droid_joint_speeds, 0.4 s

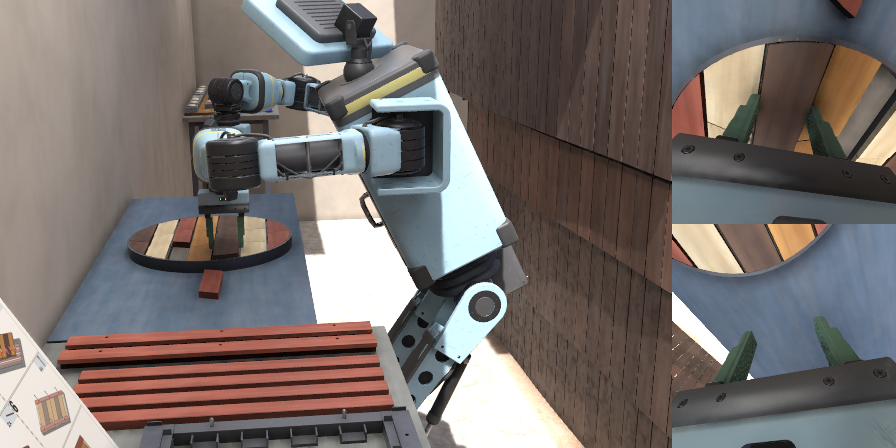R joints 121 69 -86 121 96 -96 -23, 419 -326 134, 0 0 -100, 97 -26 0, 70. L joints 115 21 -96 109 88 -84 -1, 420 40 44, 0 0 -100, 100 1 0, 55. Torso joints 416. Base. Camera 323 1853 583, -8 -96 -27, -100 9 -2

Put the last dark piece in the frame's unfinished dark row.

[0.00, 0.00, 0.00, 0.00, 0.00, 0.00, 0.00, 0.37, -0.02, -0.02, -0.02, -0.02, -0.03, 0.00, 0.01, 0.58, 0.000, 0.000, 0.000, 0.000]
